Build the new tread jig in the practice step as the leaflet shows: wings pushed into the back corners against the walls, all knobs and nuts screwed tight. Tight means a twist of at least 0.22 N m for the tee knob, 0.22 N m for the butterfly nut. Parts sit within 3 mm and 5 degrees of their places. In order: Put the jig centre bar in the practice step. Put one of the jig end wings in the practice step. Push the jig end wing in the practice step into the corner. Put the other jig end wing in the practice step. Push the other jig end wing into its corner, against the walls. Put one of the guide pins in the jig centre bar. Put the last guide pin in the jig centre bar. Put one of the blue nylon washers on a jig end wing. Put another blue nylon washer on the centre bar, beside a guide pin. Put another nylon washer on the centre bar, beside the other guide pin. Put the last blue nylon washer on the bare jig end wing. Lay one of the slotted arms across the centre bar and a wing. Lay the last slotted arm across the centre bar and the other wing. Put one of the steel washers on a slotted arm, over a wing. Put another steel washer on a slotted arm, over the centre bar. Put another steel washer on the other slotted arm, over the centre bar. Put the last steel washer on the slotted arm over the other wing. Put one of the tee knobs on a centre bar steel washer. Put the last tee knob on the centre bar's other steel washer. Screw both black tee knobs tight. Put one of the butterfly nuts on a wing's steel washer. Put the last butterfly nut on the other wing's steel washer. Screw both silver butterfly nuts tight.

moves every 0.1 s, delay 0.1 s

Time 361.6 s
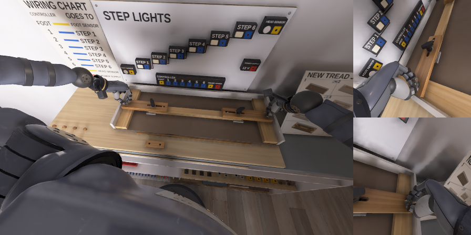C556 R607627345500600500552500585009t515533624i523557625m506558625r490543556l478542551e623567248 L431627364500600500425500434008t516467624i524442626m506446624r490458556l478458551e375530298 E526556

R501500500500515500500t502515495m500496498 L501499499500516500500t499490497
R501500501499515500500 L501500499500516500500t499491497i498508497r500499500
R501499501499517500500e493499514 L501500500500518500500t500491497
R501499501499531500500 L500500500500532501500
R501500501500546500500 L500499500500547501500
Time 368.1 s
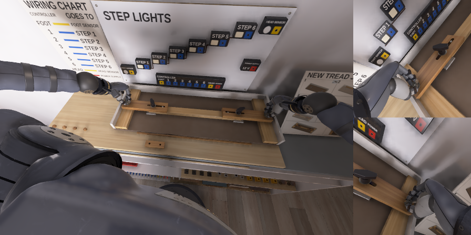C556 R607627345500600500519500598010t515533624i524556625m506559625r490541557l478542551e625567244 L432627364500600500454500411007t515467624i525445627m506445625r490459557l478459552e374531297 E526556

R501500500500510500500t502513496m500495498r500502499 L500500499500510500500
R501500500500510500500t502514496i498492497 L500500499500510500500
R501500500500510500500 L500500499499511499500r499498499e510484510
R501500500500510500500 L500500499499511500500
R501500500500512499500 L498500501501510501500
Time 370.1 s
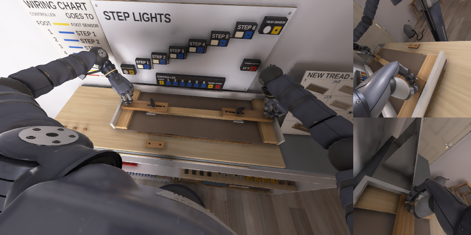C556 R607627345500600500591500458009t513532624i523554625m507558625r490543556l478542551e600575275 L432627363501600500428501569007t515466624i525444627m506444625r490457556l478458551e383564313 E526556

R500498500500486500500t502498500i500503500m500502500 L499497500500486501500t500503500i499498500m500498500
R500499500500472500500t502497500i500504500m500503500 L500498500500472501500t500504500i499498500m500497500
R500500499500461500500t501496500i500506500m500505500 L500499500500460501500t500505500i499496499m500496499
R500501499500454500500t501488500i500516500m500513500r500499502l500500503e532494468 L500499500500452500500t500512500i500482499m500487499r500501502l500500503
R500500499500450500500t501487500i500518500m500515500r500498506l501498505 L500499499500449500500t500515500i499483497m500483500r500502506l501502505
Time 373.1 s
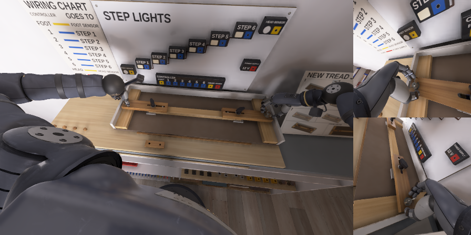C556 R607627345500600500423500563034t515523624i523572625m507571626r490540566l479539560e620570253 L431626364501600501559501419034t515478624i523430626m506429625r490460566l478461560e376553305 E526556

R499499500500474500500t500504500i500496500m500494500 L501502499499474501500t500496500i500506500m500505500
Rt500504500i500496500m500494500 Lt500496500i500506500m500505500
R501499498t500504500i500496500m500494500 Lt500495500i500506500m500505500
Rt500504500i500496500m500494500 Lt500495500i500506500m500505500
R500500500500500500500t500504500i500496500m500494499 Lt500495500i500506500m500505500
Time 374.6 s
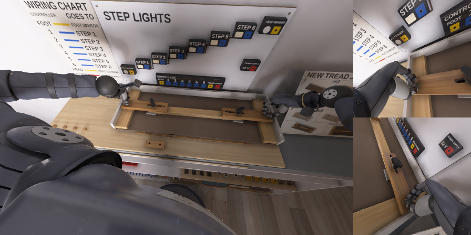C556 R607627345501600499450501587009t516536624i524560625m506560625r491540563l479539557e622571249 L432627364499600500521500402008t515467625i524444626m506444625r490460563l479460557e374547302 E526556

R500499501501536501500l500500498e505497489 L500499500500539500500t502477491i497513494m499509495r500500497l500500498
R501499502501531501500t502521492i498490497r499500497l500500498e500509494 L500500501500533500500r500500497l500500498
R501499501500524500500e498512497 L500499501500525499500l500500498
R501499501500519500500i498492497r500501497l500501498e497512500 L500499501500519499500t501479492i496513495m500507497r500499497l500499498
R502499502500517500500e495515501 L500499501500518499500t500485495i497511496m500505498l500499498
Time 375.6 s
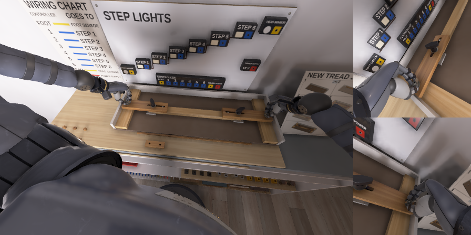C556 R606627345499600501532499595010t513534624i523558624m506560626r490541557l478541552e622575243 L431627364500600501436501423007t517465624i525442626m506445624r490459557l478459551e382520304 E526556

R502499501499510499500 L502499501499512500500m500506497r500498499
R502499501499510500500 L501499500499511500500
R502499500500511500500 L501499500500510500500e517494511
R503499500500511500500t509524491i499495498m499488494r500501499 L501499500500511500500
R502499500499511500500 L500499500500511500500
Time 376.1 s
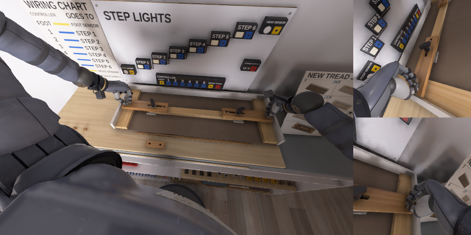C556 R606627345500600501548499588010t512534624i523557624m506561626r490542556l478542551e621577245 L432627364500600500421500438006t516466624i526444626m507445624r490457556l478458551e398509316 E526556

R502499501499511500500 L501499500500511500500
R502499500500511500500 L501499500500511500500
R502499500500512500500 L501499500500520500500t499478491m499505498
R502499500499516500500 L501499500500538500500
R503499500499519500500t510524491 L501499500500551500500e520513522
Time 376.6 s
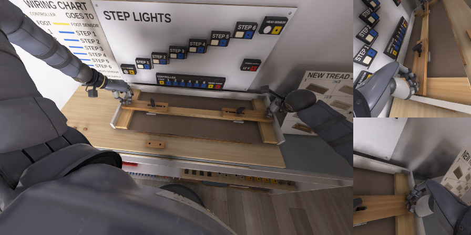C556 R607626345500600501565499576011t512534624i523557624m506561626r490543556l478542551e619578248 L432627364500600501406501465006t517466624i526444626m506446624r490457556l478458551e406508322 E526556

R503500500499520500500 L501499500500555500500t498477491m500503499e508519517
R502499500499516500500 L499499499500547500500e501518511
Rt512525490i499496499m499486493 L499499499500532501500t495477491i495517493m500499500e502513508
L499499499500523501500
L499500498499520501500t496479492i495518493m500504497e501508504
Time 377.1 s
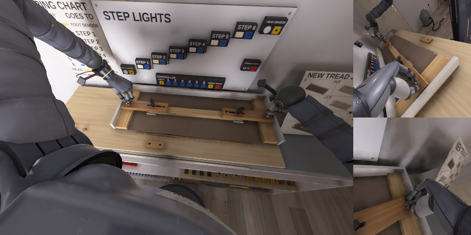C556 R606627345500600500580500559011t511533624i523556624m506562626r490543556l478542551e616580253 L432627364500600501409500542006t517466624i525441627m506448623r490457556l478458551e411516330 E526556

Rt514525490 L498500498500515500500
L498500498500507500500
Lt495480492m500501500
hold
hold
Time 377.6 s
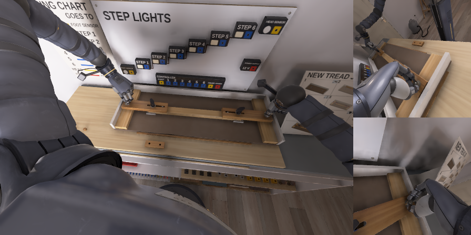C556 R606627345500600500580500559011t512533624i523556624m506561626r490543556l478542551e616580254 L432626364500600500417500556005t518466624i522440627m506451621r490457556l478458551e411519331 E526556

R502499500500494500500t515526490 L498500499500493500500t493480492i498520492
R502499501500486500500 L498500499500485500500
R502499501500483500500 L498500500500482500500i498522491m499500500
R502499502500482500500e508492491 L498500500500481501500
R502499503500482500500 L498500500500481501500
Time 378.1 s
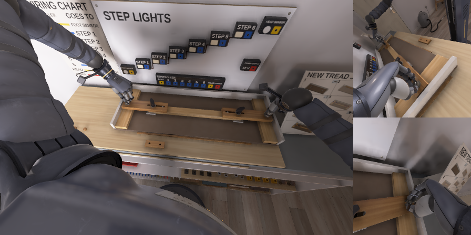C556 R607627345500600501567500574011t516532625i523557624m506559625r490543556l478542551e618579251 L432626365501600500408500538005t516465624i525441627m506451621r490457556l478458551e408518330 E526556

R502499502500482500500t507520493i500497499m500493496 L498500500500482500500t496485495i496514495
R502498502500484500500t501507498i500499499m500499499 L499499499500483500500t499495499i498504499
R502498502500486500500t497500500i500501500m500503501 L499498500500485500500t502501500i499498500m500499500
R501497503500488500500t497498500i500502500m500505501 L500498500500487500500t503503500i499497500m500498500
R501497502500490500500t498498499i500504500m500506501 L500497500500490500500t503504500i499496500m500497500
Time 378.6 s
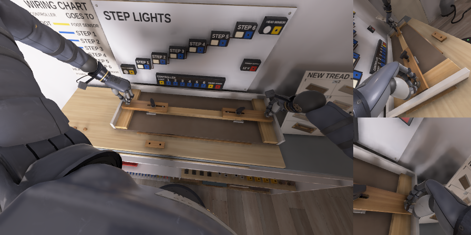C556 R607626345500600500542500591013t518529625i523557624m506558624r490543556l478542551e621576245 L431626364500600500400500509006t513466624i526440627m505449622r490457556l478458551e404515325 E526556

R501497500500492500500t499498499i500505500m500506500 L500497500500492500500t502505500i499496500m500496500
R501497498499494500500t498491499i500513501m500512501r500498504l501498502 L500496499500494500500t500512500i499488499m501484502r500502504l501502504
R499492498499495500500t498486499i500515501m500513501r500499503l501497503 L500491499500495500500t500515500i499486499m501478503l500501503
R499486498500495500500t499491500i501512501m500511501r500498507l500499504 L500486499500495500500t499511500m501481503r500502507l501502506
R499481498500493500500i501506500r500499504l500499503 L501481499500494500500r500500504
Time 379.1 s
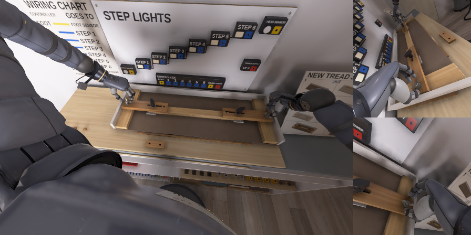C556 R607623345500600500530500595040t515518624i523572625m506573625r490541559l479539553e622574244 L431623364500600500400500496036t515480624i524426626m506431624r490459559l478460554e402512321 E526556

R500480499500492500500t500501500 L500479499500492500500i500499500m500496501r500500504l500500502
R500486499i500501500r500500502l500500502 L500486499l500500502
Rr500500502l500500502 Lr500500502
Rr500500502 Ll501501503
Rr500500502l501500502 Lr500501502
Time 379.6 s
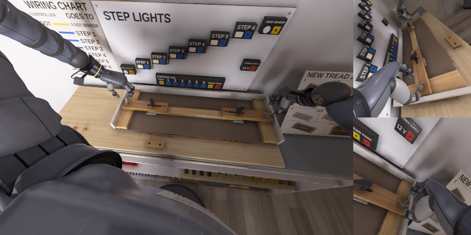C556 R607616345500600500522500598044t515517624i524576625m506576625r490540564l478539557e624571243 L431616364500600500401500488044t515483624i524423626m506424625r490459564l478461558e402506317 E526556

Rr500500502
Rl501500502 L500499500
hold
R499500498l500500501
hold
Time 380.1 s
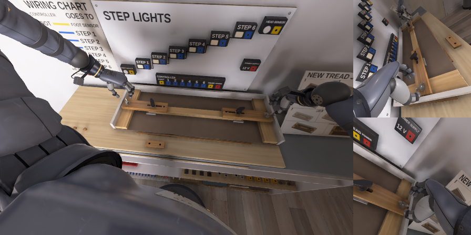C556 R607616345500600500522500598044t515517624i524576625m506576625r490540566l479539559e624571243 L431616364500600500401500488044t515483624i524423626m506424625r490460566l479461560e402506317 E526556

hold
R500499500
hold
R500495500t500493500i500508500m500507500 L500495499500499500500t500507501i500493500m500492500
R499487498t500492500m500508500 L501485497500498500500t500508501i500492500m500491500
R497479493500504500500i500507500 L502477492500494500500t500507500
R493474485500509500500 L504473483500489500500
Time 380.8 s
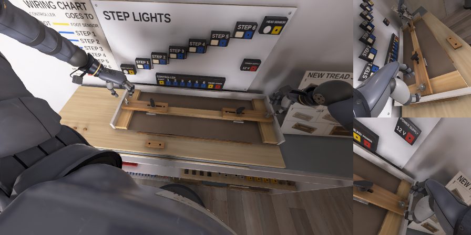C556 R606614344500600500522500598054t515512624i524582625m506582626r490540566l479539560e624570242 L432614363500600500401500486054t515488625i524418626m506418626r490460566l479461560e403504315 E526556

R489474479500513500500e505488493 L505475477500484500500e497474467
R486480474500515500500 L506482474500482500500e493479466
R485488474500516500500 L506489473499481500500e493484468
R485494476500516500500 L506494474499481500500
R487498480499514500500 L506497477500483500500
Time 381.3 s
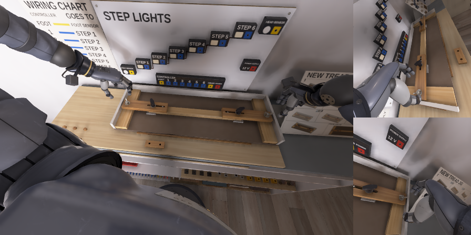C556 R601603333500600501544499590060t515509624i524584625m506584625r490540566l479539560e626566239 L434603352500600500409500459060t515491624i524416626m506415625r490460566l479461560e401492300 E526556

R490500483499511500500 L505499481500486500500
R494500489499507500500 L503500486499490500500
R497500495 L501500493
hold
hold
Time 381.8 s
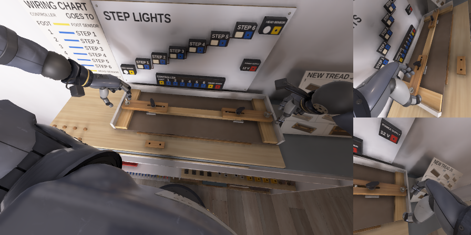C556 R596602326500600500559499581060t515509624i524584625m506584625r490540566l479539560e626567239 L437602343500600500420500439060t515491624i524416626m506415625r490460566l479461560e397490290 E526556

hold
hold
hold
L501499499
hold
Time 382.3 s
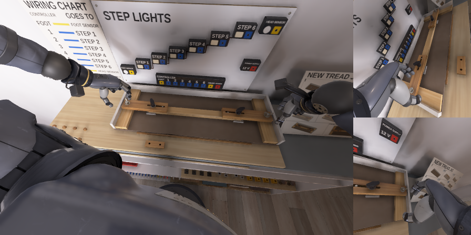C556 R596602325500600500559500581060t515509624i524584625m506584625r490540566l479539560e626567239 L437602343500600500420500440060t515491624i524416626m506415625r490460566l479461560e397490289 E526556

L500499500
hold
hold
hold
hold
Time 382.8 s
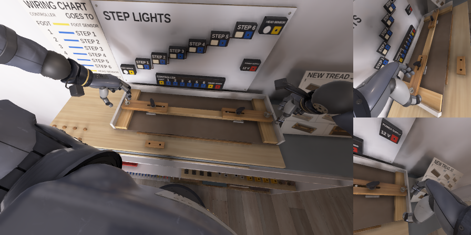C556 R596602325500600500559500581060t515509624i524584625m506584625r490540566l479539560e626567239 L437602343500600500420500440060t515491624i524416626m506415625r490460566l479461560e397489289 E526556

hold
hold
hold
hold
hold
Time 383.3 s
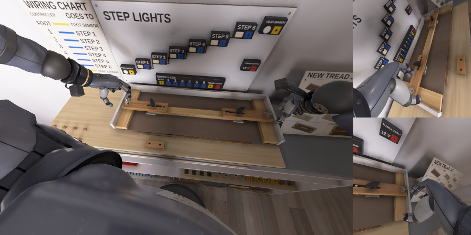C556 R596602325500600500559500581060t515509624i524584625m506584625r490540566l479539560e626567239 L437602343500600500420500440060t515491624i524416626m506415625r490460566l479461560e397489289 E526556

done
